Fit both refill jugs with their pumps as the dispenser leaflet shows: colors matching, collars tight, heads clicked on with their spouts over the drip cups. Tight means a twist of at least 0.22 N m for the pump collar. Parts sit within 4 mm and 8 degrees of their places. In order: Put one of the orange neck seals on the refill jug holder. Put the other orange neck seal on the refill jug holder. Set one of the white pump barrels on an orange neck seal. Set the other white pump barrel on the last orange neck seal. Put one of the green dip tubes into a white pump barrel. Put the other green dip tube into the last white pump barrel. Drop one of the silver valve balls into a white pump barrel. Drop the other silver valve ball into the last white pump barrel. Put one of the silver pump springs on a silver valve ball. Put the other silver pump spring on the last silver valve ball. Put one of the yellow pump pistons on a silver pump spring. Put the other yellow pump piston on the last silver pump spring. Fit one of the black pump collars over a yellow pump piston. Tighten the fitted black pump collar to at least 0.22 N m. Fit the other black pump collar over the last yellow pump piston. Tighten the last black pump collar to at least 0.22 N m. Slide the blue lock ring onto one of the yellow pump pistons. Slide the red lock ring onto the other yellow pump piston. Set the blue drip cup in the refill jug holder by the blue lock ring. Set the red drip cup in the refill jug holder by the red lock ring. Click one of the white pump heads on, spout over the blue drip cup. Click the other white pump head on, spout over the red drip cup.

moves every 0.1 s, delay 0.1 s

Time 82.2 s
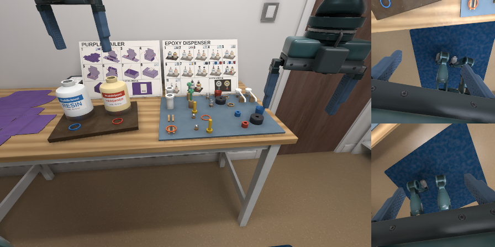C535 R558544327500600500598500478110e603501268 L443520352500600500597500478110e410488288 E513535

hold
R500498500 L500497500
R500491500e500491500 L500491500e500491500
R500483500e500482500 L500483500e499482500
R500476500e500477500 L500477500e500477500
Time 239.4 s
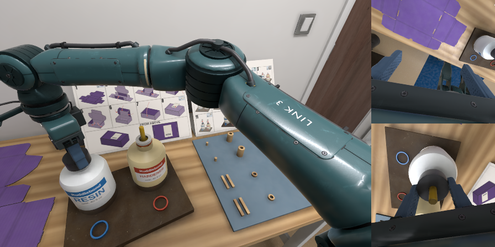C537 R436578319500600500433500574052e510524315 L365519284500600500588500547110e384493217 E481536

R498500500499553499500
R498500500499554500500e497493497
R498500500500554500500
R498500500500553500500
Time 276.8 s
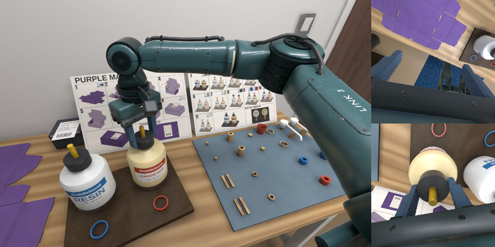C537 R472578336500600500426500433052e546524328 L365519284500600500588500547110e384493217 E481536

R500501500500553500500e499492498
R500501500500553499500
R500501500500552499500
R500501500500552499500e498493498
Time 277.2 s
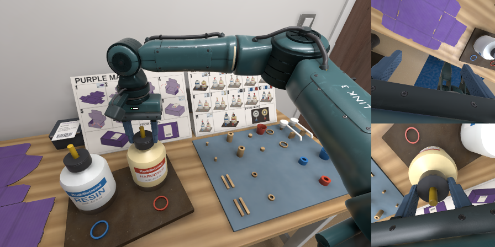C537 R472578336500600500400500506052e546521327 L365520284500600500588500547110e384493217 E481536

R500501500500553499500
R500501500500553499500e497492497
R500501500500553499500
R500501500499552499500e497492497
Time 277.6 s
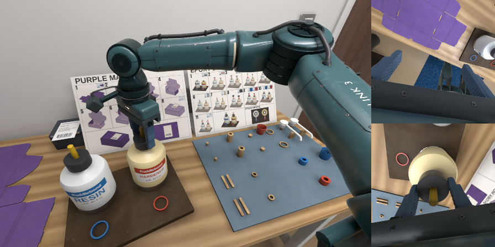C537 R472578336500600500434500575052e546518326 L365520284500600500588500547110e384493217 E481536

R499501500499552499500
R499501500499553499500
R499501500500553500500e498491496
R499501500500553500500
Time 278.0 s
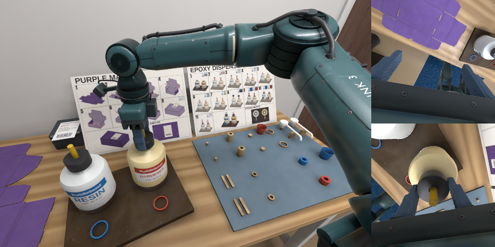C537 R472578336501600500517500598052e545514324 L365519284500600500588500547110e384493217 E481536

R499501500500552500500e498490496
R499501500500552500500
R499501500500553500500e497490495
R499501500500553500500
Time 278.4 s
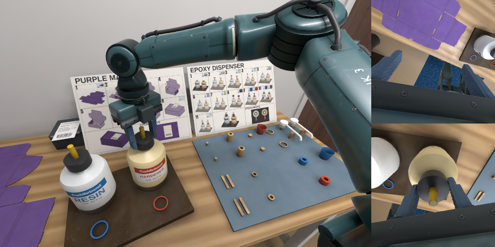C537 R472579336500600499576500565052e544511323 L365520284500600500588500547110e384493217 E481536

R499501500500552500500e496489494
R500501500500552499500
R500501500500553499500
R500501501500553499500e495488493
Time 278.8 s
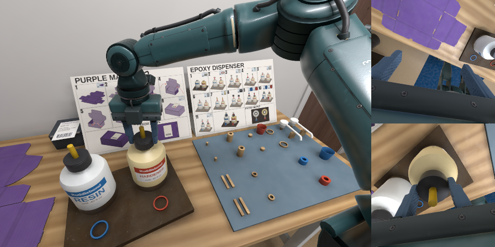C537 R472578335500600499600500491052e543506320 L365519284500600500588500547110e384493217 E481536

R500501500500552499500
R500501500500552499500e493487491
R500501500500553499500
R500501500500549499510
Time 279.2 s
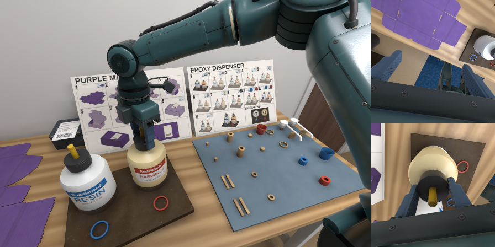C537 R472579335499600500556500417052e540499316 L365520284500600500588500547110e384493217 E481536

R500501500500530499500e494493493
R500500501500511500500
R500499501500502500500
hold
